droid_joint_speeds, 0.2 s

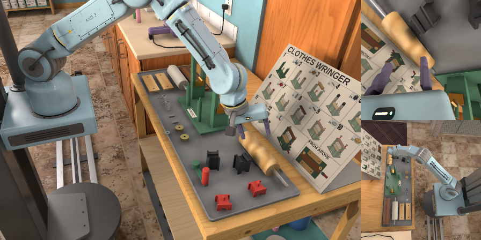R joints 27 51 -15 86 22 30 -129, 593 -381 93, 30 -18 -94, -83 44 -35, 62. Torso joints 520. Base. Camera 176 -967 644, 28 76 -58, 94 -34 1

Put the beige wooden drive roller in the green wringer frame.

[0.09, 0.18, 0.15, -0.30, -0.64, 0.09, -0.74, 0.13, 0.000, 0.000, 0.000, 0.00]
